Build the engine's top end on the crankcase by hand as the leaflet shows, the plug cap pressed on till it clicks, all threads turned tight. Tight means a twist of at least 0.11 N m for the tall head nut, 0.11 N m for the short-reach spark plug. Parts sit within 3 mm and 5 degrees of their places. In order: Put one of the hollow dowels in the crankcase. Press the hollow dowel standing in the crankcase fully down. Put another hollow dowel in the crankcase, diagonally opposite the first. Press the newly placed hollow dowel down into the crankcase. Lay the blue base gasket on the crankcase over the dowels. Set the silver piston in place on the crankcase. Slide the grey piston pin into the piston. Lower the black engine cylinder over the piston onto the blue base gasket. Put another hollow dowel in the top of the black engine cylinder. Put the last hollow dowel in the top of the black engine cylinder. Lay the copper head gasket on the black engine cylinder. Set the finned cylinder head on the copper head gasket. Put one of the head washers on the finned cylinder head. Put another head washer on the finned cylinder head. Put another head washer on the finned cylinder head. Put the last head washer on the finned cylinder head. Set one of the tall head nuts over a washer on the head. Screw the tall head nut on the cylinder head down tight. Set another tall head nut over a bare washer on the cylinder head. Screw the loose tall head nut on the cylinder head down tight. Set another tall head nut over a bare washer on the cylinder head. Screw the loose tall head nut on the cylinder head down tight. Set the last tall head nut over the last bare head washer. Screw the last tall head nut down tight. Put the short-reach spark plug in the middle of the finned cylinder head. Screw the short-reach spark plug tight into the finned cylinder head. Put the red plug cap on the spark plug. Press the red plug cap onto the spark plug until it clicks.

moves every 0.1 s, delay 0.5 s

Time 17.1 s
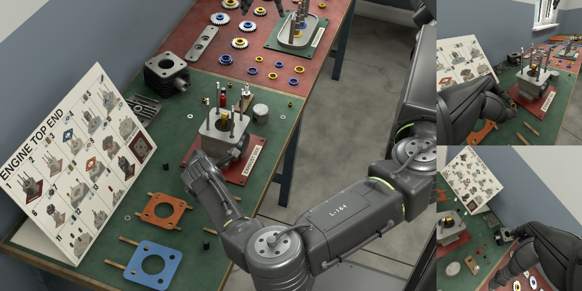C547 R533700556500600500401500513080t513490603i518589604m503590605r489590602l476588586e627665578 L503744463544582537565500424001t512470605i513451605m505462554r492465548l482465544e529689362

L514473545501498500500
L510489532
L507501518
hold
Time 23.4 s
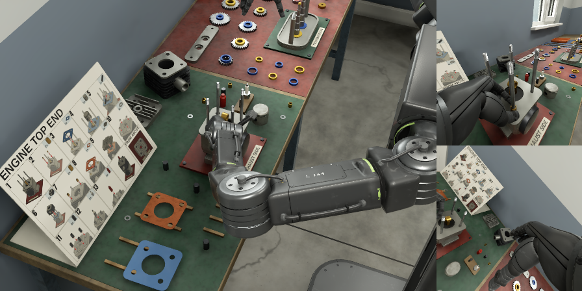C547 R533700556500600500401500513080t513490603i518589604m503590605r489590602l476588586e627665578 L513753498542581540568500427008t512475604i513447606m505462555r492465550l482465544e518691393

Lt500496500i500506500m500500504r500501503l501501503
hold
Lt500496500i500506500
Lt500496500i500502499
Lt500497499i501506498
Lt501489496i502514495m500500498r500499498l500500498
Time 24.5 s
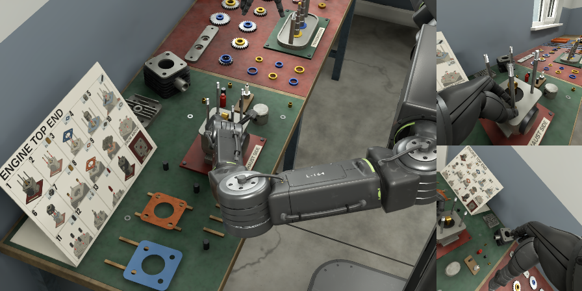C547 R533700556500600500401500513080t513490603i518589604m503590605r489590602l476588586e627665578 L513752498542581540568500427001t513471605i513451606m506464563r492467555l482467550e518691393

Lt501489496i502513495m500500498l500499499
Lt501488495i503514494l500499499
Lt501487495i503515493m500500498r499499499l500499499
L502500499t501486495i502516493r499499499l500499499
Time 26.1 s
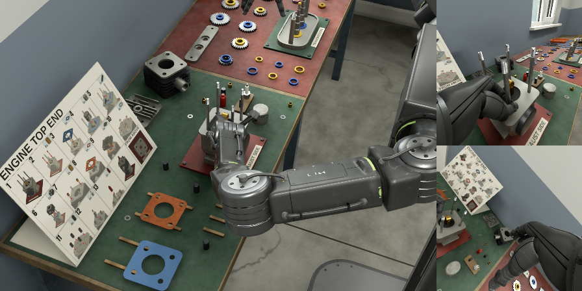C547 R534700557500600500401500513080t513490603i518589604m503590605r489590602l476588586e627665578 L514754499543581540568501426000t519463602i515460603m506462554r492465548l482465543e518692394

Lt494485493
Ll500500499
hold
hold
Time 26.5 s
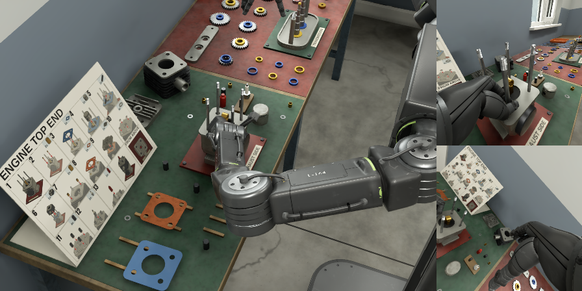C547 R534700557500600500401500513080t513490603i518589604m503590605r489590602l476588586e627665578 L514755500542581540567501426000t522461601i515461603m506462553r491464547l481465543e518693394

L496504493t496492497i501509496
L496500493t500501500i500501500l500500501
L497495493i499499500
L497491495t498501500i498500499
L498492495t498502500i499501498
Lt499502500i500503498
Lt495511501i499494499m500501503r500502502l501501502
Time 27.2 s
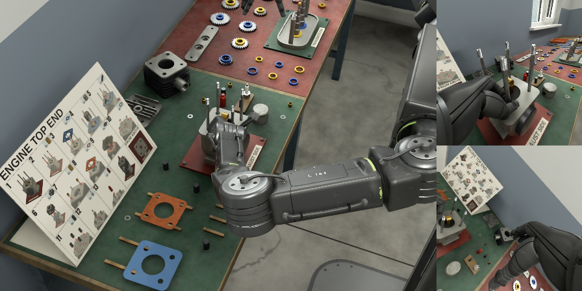C547 R534700557500600500401500513080t513490603i518589604m503590605r489590602l476588586e627665578 L514755500542581541568502426000t522461601i515461603m506462553r491464547l481465542e518694394

Lt491516501i498489499m500501506r500501503
Lt491516501i498487499m500501507r501502505l501502504
Lt494507501i498492500m500500505r500500504l500500503
Lt498501501i499498501m500500504r500500502l500500503
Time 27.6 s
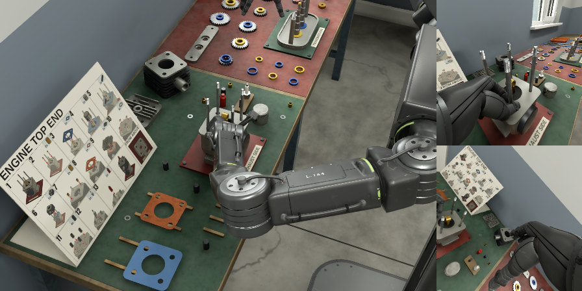C547 R533700557500600500401500513080t513490603i518589604m503590605r489590602l476588586e627665578 L513754499543581540568500427000t523465602i515453605m506462553r491464547l481465543e518692393

Lr500500502
L501499500
Lr500500502l501500501
hold
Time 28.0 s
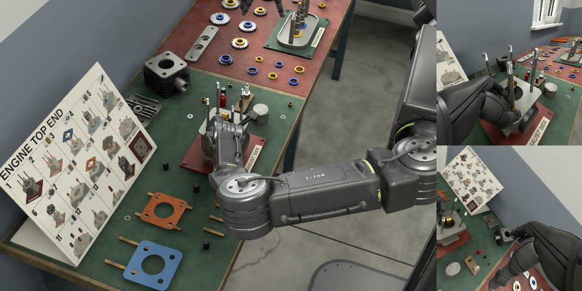C547 R533700556500600500401500513080t513490603i518589604m503590605r489590602l476588586e627665578 L513753498542581540568500427013t515479603i513443604m506464558r491465550l482466546e518692393

Lr500500501
Ll500501501
Lr500501501
hold
Rm500499500
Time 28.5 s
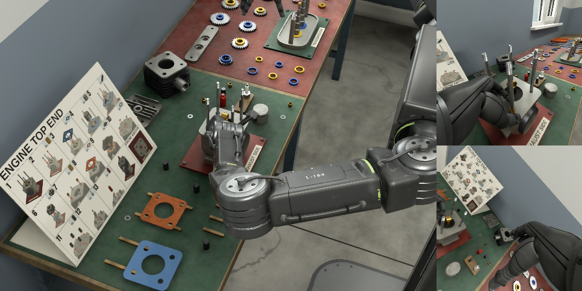C547 R533700556500600500401500513080t513490603i518589604m503590605r489590602l476588586e627665578 L513753498542581540568500427015t513480604i512441605m506464562r492466554l482466549e518692393

Ri498500500m500487500r500493501l500499501
Ri497500500m500460488r500468497l501483506
Ri496500500m501454471r501447475l505456499
Ri497500500m502466461r502456458l506448476
Rm502486470r501478462l504466460
Rm501496485r501496480l501490469
Rl500501485
hold
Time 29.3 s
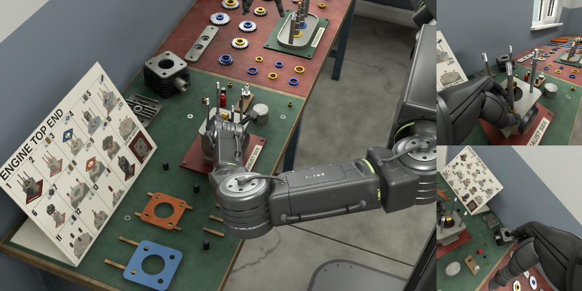C547 R533700556500600500401500513078t513490603i516589604m503571604r489578603l477583588e627665578 L513753498542581540568500427015t513480604i512441605m506464562r492466556l482467550e518692393

R503505500499499500500t500505501i500495501r500500496l500500497 L501493499e499493501
R508515501496498500500t500511501i500490501 L501481499e498485501
R514530503492497500500t500512501i500487501 L501464499
R520545505488495501500t500512500i500487500 L502448499
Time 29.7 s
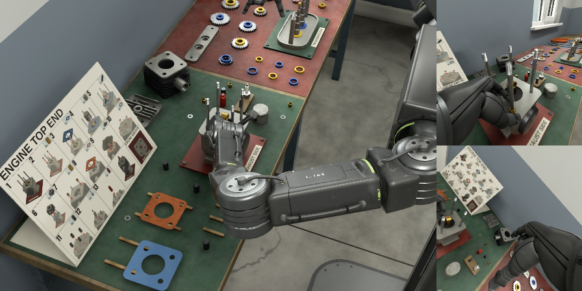C547 R533700556500600500401500513061t513489603i513589604m505537564r491533560l482532555e627665578 L513753498542581540568500427015t513480604i512441605m506464562r492466556l482467550e518692393

R524556507486494501500t500512500i500487500 L501438496499500500500
R526562508484494501500t500512500i500488500 L500435489498500501500
R527565508484493500500t500512500i500489500 L496444474496499504500e506465477
R527565508484493500500t500509500i500495500 L492461455492498507500e511469464
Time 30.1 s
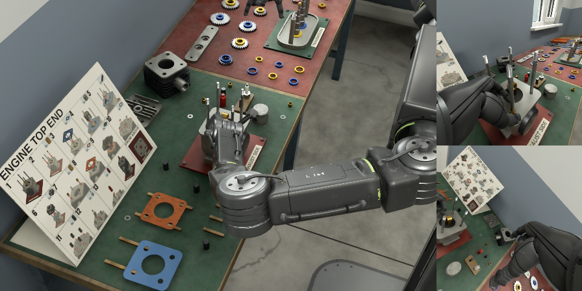C547 R534702556500600499401501512052t513495604i513583605m505537563r492533556l482533550e628666578 L513751498542581540568501427015t513480604i512441605m506464562r492466556l482467550e518690393

R527566507484493500500t500499500 L489476440490496509500e516476454
R527566507483494500500t501509498i501487497m500500499r500501499 L487484431488496510500e520483450
R527566508483494500500t500501500i500498500m500500499r500501500 L486487428487496511500e524487448
R527566509484494500500t500510498i500492498 L486488428487496511500e527491449
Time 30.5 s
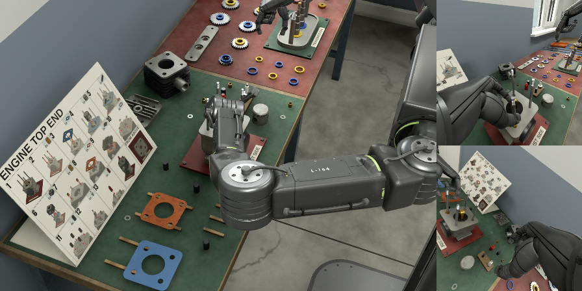C547 R541718558500599484400501505029t513510605i513566605m505537563r492533555l482533550e637675579 L513733497542582539568500427015t513480604i512441605m506464562r492466556l482467550e518680390

R526565509485494501500t502523493i503481493m500500498r500500498l501500498 L486489428487495511500e530495450
R524563508485494501500t499499501i499504501m500500501r500500501l501500500 L486489428487495511500e532499453
R520555506488495501500t499491502r500500501 L485489427486495511500e533503456
R513544503492497501500e484524499 L485489427486496511500e534507459
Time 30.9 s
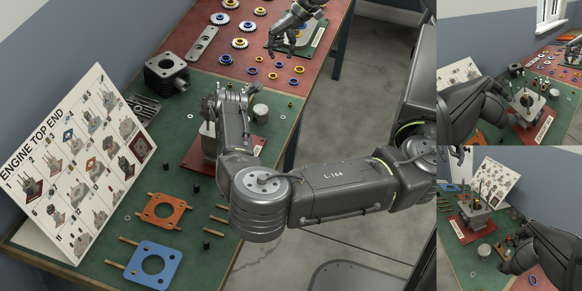C547 R549740560503594465400502497018t513517604i513558605m505537562r492534555l482533550e643681578 L509722481533589533571500430015t513480604i512441605m506464562r492466556l482467550e522671376

R507529501 L485489429486496511500e534509463
R504516499 L487490431487496511500
L489496441489496509500
L493506458492497507500
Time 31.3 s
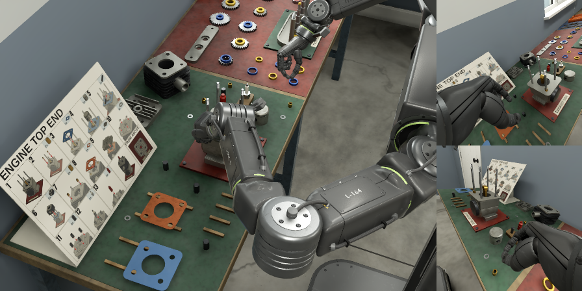C547 R558762563507586449401501489000t514533601i516545602m505537561r492534554l482533549e640686579 L504719457519596521575500434015t513480604i512441605m506464562r492466556l482467550e532669359

L495511475
L498510488497499502500
L499505495
hold
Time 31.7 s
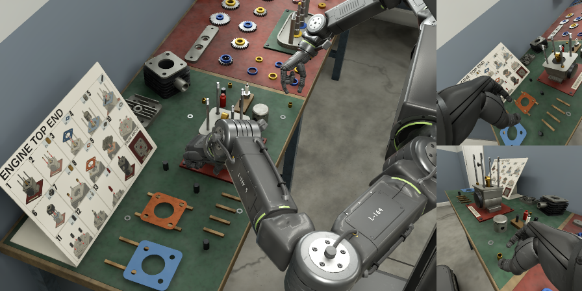C547 R561773564507582443401500487015t512520604i513559605m505537563r492534555l482533550e636693578 L499715434506600507578500437015t513480604i512441605m506464562r492466556l482467550e544671346

hold
hold
hold
hold
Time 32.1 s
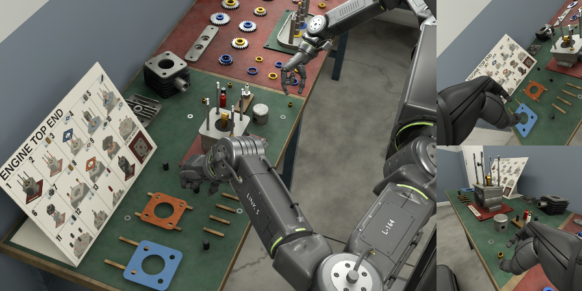C547 R561774563507582443401500487016t512519604i513559605m505537563r492534555l482533550e636693578 L497717423500600501580500439015t513480604i512441605m506464562r492466556l482467550e549675341

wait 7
R498504495
R496510491e494510499
R495515488e493515498
R495517489e494517497
R497516492500499500500e494515497
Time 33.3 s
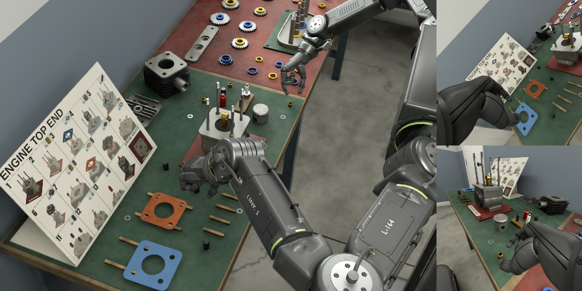C547 R561774564507582443401500487016t512519604i513559605m505537563r492534555l482533550e636693578 L496718423500600500580500440015t513480604i512441605m506464562r492466556l482467550e549675341

R499514495e495513497
R500510498
hold
hold
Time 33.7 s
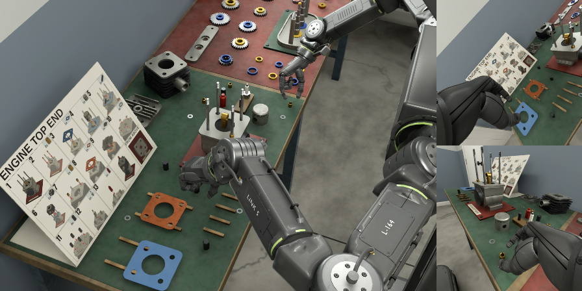C547 R560777561507582443401500487016t512519604i513559605m505537563r492534555l482533550e635695578 L496718423500600500580500440015t513480604i512441605m506464562r492466556l482467550e549675341

hold
hold
hold
hold
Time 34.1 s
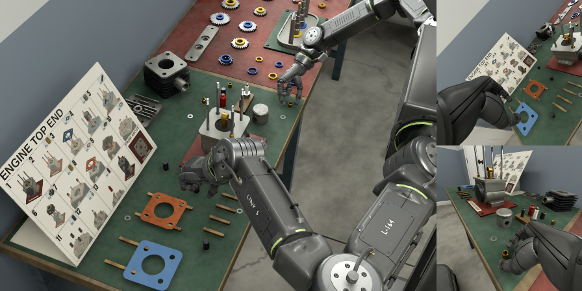C547 R559782559508582443401500486016t512519604i513559605m505537563r492534555l482533550e633699577 L496718423500600500580500440015t513480604i512441605m506464562r492466556l482467550e549675341

R501499500
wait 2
Rt500505500i500495500
hold
Rt500505500i500495500
Rt500504500i500495500
Rt500503500i500495500
Rt500504500i501494500
Rt500504500i501494500
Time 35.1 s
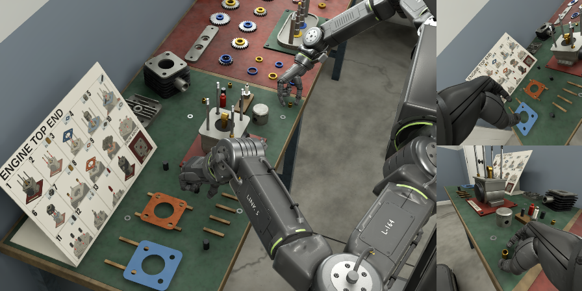C547 R559782560508582443401500486014t512520604i513558605m505537563r492534555l482533550e633700577 L496718423500600500580500440015t513480604i512441605m506464562r492466556l482467550e549675341

Rt500502500
Rt501504499i501495498m500500499r500500499
Rt501507498i501492497m500500497r500500497l500500498
Rt501508497i501493497
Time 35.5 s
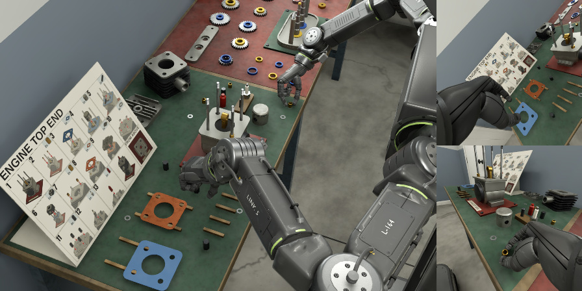C547 R559782560508582443401500486005t513526604i513551606m505537563r492534555l482533550e633700577 L496718423500600500580500440015t513480604i512441605m506464562r492466556l482467550e549675341

Rt501510497i501492497m500500497l500500498
Rm500500497r500500498l500500498
Rt500508498r500500498
hold
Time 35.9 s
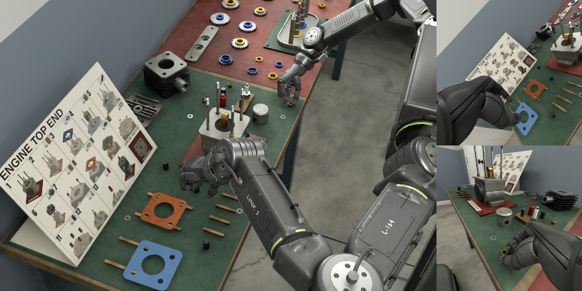C547 R559782560508582443401500486003t513527605i514548606m505537563r492534555l482533550e633700577 L496718423500600500580500440015t513480604i512441605m506464562r492466556l482467550e549675341

Rt501508498m500500497r500500498l500501498
R501498500
R501490499
R499480498m500500499r500501499l500501499
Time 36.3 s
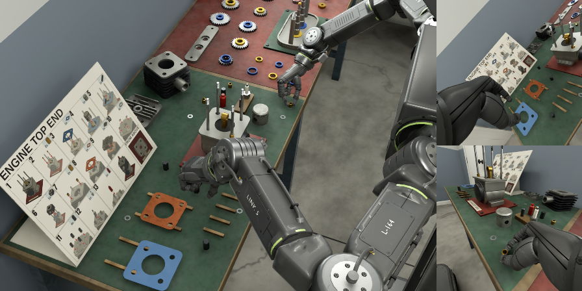C547 R559782560508582443401500486002t513528604i513548605m505537559r492534552l482533547e633700577 L496718423500600500580500440015t513480604i512441605m506464562r492466556l482467550e549675341

R492472494500501500500
R484468488
R473463481500502500500
R465460475m500500499r500501499 L500500499
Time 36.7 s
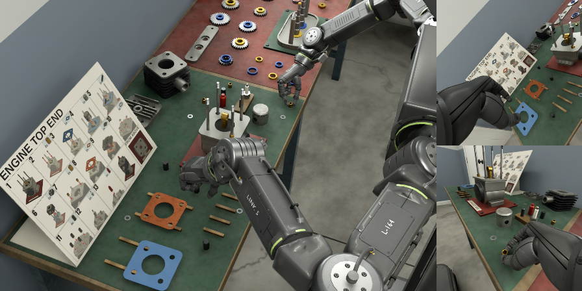C547 R559782560508582443401500486002t512528604i513548605m506537556r492534550l482534545e633700577 L496718423500600500580500440015t513480604i512441605m506464562r492466556l482467550e549675341

R459457472500502500500
R457455470
R457455470500502501500
R457455469500502501500
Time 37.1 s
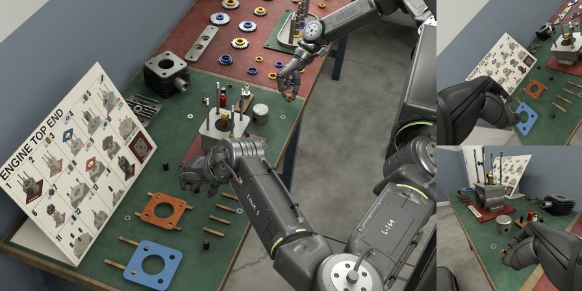C547 R557775558508582443401500486002t513528604i513548605m506537555r492535549l482535544e635696578 L496718423500600500580500440015t513480604i512441605m506464562r492466556l482467550e549675341

R457455469500503501500
R457455469
R457455469499503500500
R457455469
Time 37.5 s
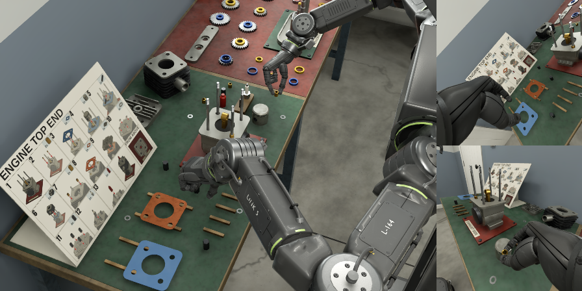C547 R544761550507582443401501488002t513528604i513548605m506537554r492536548l482535544e630693578 L496718423500600500580500440015t513480604i512441605m506464562r492466556l482467550e549675341

R457455470500502500500
R457455470500502500500
R459456470500502501500
R462461473500503501500
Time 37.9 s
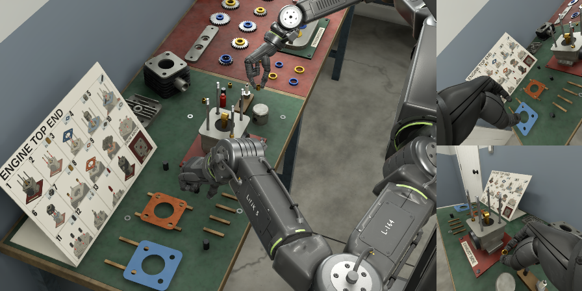C547 R530747540505582443400500491002t513528604i513548605m506537554r492536548l482535544e621689578 L496718423500600500580500440015t513480604i512441605m506464562r492466556l482467550e549675341

R471477479
R482493486
R492503493e488498494
hold
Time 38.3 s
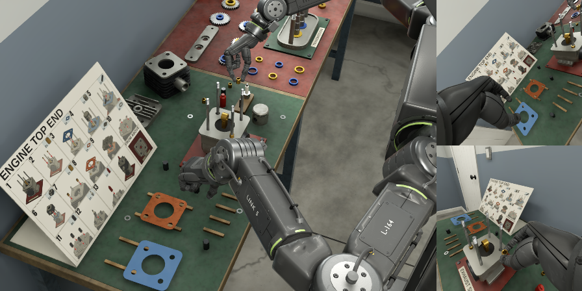C547 R515733530505582443400501493002t513528604i513548605m506537554r492536548l482535544e608683576 L496718423500600500580500440015t513480604i512441605m506464562r492466556l482467550e550675341

R500501499
hold
hold
hold
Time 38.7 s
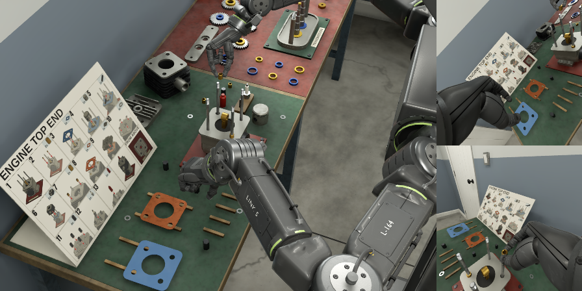C547 R505724522503582443400500495002t513528604i513548605m506537554r492536548l482535544e598679571 L496718422500600500580500440015t513480604i512441605m506464562r492466556l482467550e550675341

hold
hold
hold
hold
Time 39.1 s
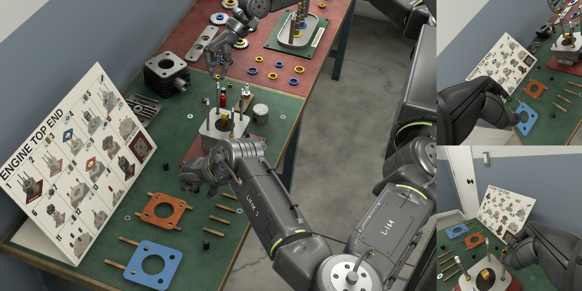C547 R504725521503582443400500495002t513528604i513548605m506537554r492536548l482535544e596679571 L496718422500600500580500440015t513480604i512441605m506464562r492466556l482467550e550675341

hold
R501500501
R502501501
R502503502500500501500
R502505501
R502506501
R501506500
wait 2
R502500500
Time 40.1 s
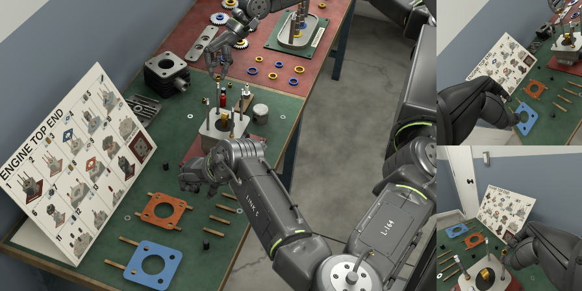C547 R504725522502582443400500495002t513528604i513548605m506537554r492536548l482535544e597679571 L496718422500600500580500440015t513480604i512441605m506464562r492466556l482467550e550675341

Rt502509498i501493498
hold
hold
hold
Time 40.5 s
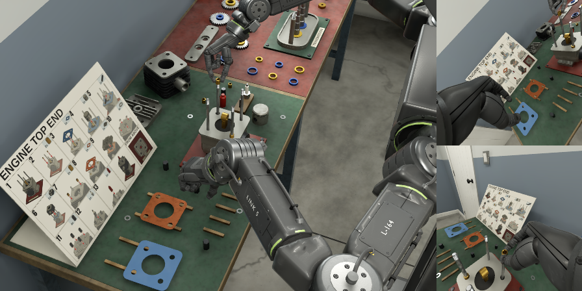C547 R504727522502582443400499495002t513528604i513548605m506537554r492536548l482535544e597680571 L496718422500600500580500440015t513480604i512441605m506464562r492466556l482467550e550675341

R501510500
R501521500i502491497
R501534500
R501540500
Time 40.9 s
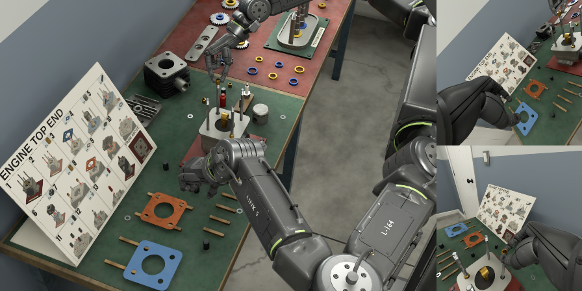C547 R504727522502582443400499495001t513529605i513548606m506537554r492536548l482535544e597680571 L496718422500600500580500440015t513480604i512441605m506464562r492466556l482467550e550675341

R501544499
R501544500e493524494
R501539500e494520494
R501531500
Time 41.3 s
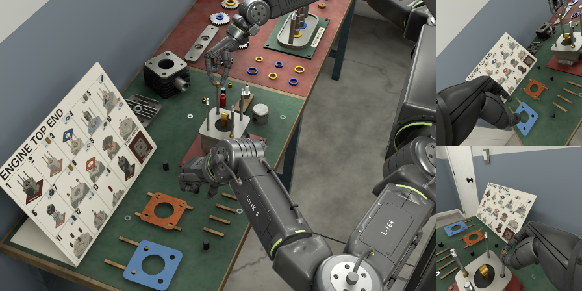C547 R504731522502582443400499495001t514529605i514548606m506537554r492536548l482535544e597682571 L496718422500600500580500440015t513480604i512441605m506464562r492466556l482467550e550675341

R501523499
R501516500
R501510500
R501504500
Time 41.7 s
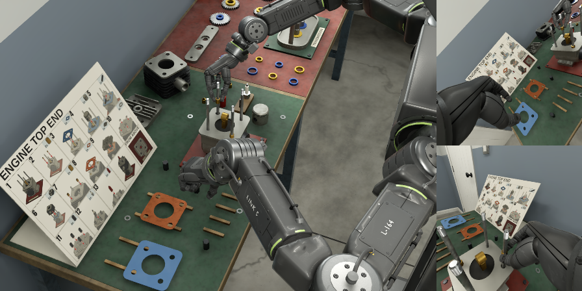C547 R504746522502582443400499495002t514528605i514548606m506537554r492536548l482535544e595689570 L496718423500600500580500440015t513480604i512441605m506464562r492466556l482467550e550675341

hold
hold
Rt500504499i500496499
Rt500499500i500499500
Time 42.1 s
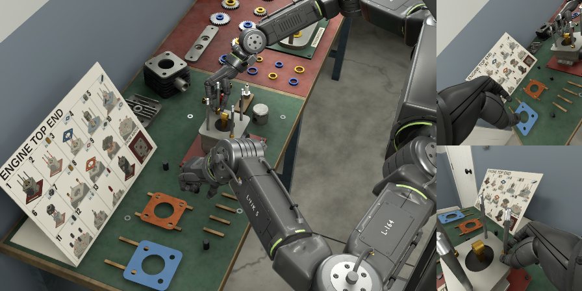C547 R504753522502582443400499495002t514528605i514548606m506537554r492536548l482535544e594694568 L496718423500600500580500440015t513480604i512441605m506464562r492466556l482467550e550675341

Ri500501500
Rt500499500i500502500
Rt500498500i500502500
R502499500500500501500t500497500i500503500
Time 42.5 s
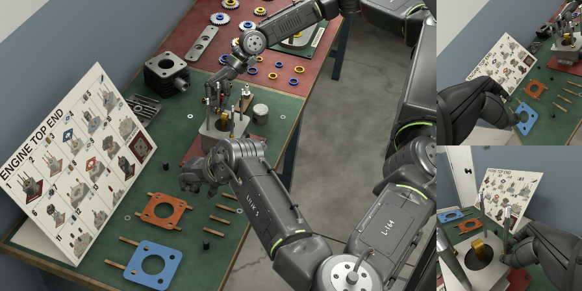C547 R504754522502582443400499495002t514528605i514548606m506537554r492536548l482535544e594695568 L496718422500600500580500440015t513480604i512441605m506464562r492466556l482467550e550675341

hold
R501499500t500500499i499503500m500500502r500500501l500499502
Rm500500505r500500503
Rt499501500m500498504r500499503l501498503
R501498499i499500499m500498504l501499503
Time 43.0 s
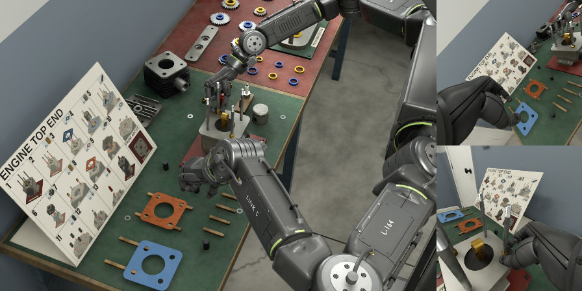C547 R504754522502582443400499495005t514526605i514550606m506537554r492536548l482535544e594695568 L496718422500600500580500440015t513480604i512441605m506464562r492466556l482467550e550675341

R502497499m500499503r500500502l501499502
R502495499r500500502
R502494499l500500502
R502495499m500501501r500500502
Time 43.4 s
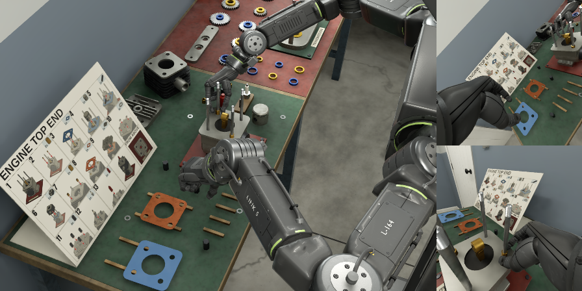C547 R504754522501582443400498495008t514525604i513553606m506537556r492535549l482534545e594695568 L496718422500600500580500440015t513480604i512441605m506464562r492466556l482467550e550675341

hold
hold
Rm499501501r500499501
hold
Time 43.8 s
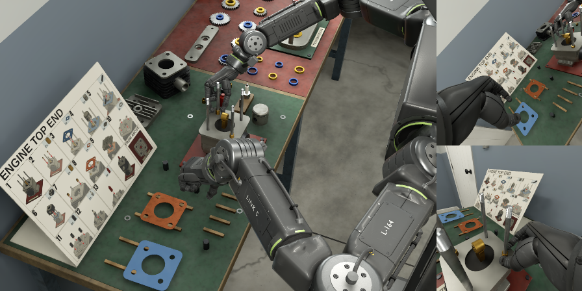C547 R504753522501582443400498495007t513525605i513553605m506535560r492535552l482533548e594694568 L496718422500600500580500440015t513480604i512441605m506464562r492466556l482467550e550675341

hold
Rt500506500i500496501
hold
Rt500506500i501494500
Rt500501499i501492499
R501499500t500506498i501493498
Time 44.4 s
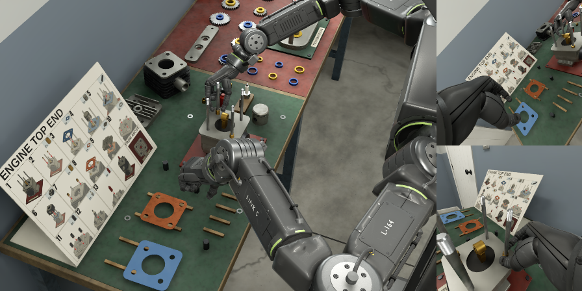C547 R504752521501582443400498495007t513525605i513554605m505536562r492534555l482533550e594694569 L496718422500600500580500440015t513480604i512441605m506464562r492466556l482467550e550675341

Rt502516494i503484494m500500498r500500498l500500499
Rt503525490i505478489m501500497l500500498
Rt503524489i504479489r500500497l501500498
Rt502524489i504479489m500500497l501500498
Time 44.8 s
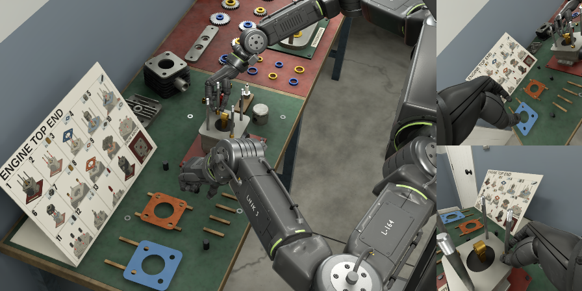C547 R504752521501582443400498495002t513529605i513550606m505537562r492534555l482533550e594694569 L496718422500600500580500440015t513480604i512441605m506464562r492466556l482467550e550675341

Rt502525488i504478488r500500498l501500498
Rm500500497r500500498l500500498
Rr500500498l500500498
hold
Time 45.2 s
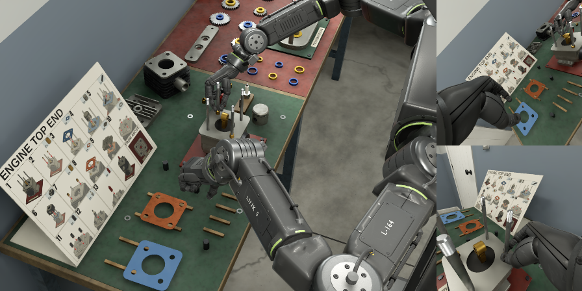C547 R504752521501582443400498495000t513531604i514546605m505537560r492534553l482533548e594694569 L496718422500600500580500440015t513480604i512441605m506464562r492466556l482467550e550675341

Rt503524489m500500498r499500498l500500498
hold
R501502501
R501504502m500501498r500501499l500501499
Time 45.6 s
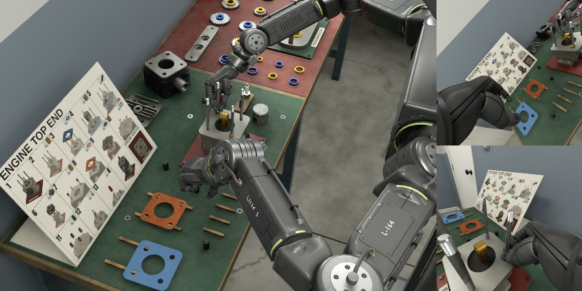C547 R504752521501582443400498495000t513532604i515545605m505537557r492534551l483533546e594694569 L496718422500600500580500440015t513480604i512441605m506464562r492466556l482467550e550675341

R501506502
R501508502500500499500
R501510502
R501512502t502523489i503479489r500501499l500501499
R501513504
